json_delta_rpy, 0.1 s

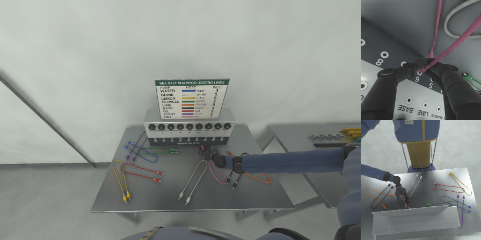R 668 -200 935, 74 15 -66, -44 84 -31, 0, tips 0 -13 175, 15 0 173, -15 18 178. Base. Camera 138 -9 1748, 73 -1 -68, -1 -100 0

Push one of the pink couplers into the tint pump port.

{"arm": {"position": {"x": -6.3, "y": 10.8, "z": -0.7}, "rotation": {"roll": -0.4, "pitch": 1.3, "yaw": 4.0}}}
